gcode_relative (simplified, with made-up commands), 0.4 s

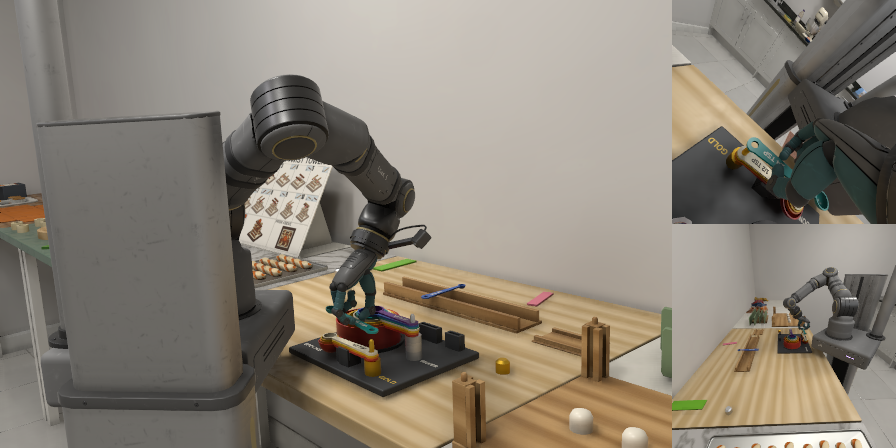R 88 -217 85, -3 -4 -100, -71 70 -1, 3, tips 15 26 91, 16 47 92, 6 37 53. Base. Camera -932 -373 444, 97 17 -19, 16 -99 -6

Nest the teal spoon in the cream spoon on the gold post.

G91 G1 X-1.4 Y0.9 Z-6.9 A-0.3 B-0.1 C0.3 S0.6
